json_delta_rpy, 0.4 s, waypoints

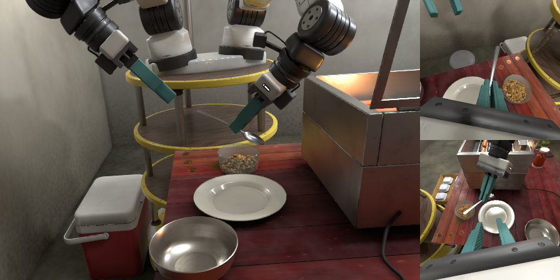R 617 -284 247, 12 65 -75, 99 -7 10, 32. L 623 -135 158, -49 -44 -75, -64 77 -3, 5. Camera 1266 -424 392, -88 31 -35, 35 94 -6

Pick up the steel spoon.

{"right": {"position": {"x": 11.3, "y": 9.4, "z": -6.1}, "rotation": {"roll": 5.0, "pitch": 4.5, "yaw": -13.3}}, "left": {"position": {"x": 36.7, "y": -30.2, "z": 15.4}, "rotation": {"roll": -0.9, "pitch": 4.0, "yaw": 26.1}, "grip": 0.00}}
